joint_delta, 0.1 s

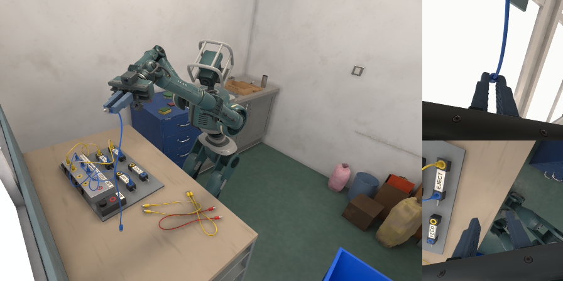R joints -12 137 29 115 -45 79 90, 363 -260 264, 2 1 -100, -78 -62 -2, 40. L joints 126 15 -102 25 54 -58 -136, 726 377 579, 82 54 -18, -55 84 1, 12. Torso joints 370. Base. Camera 908 906 817, -61 -60 -52, -73 67 8

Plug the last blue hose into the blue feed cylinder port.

R500501500500500500500500 L478429520349523549427488 B500500500
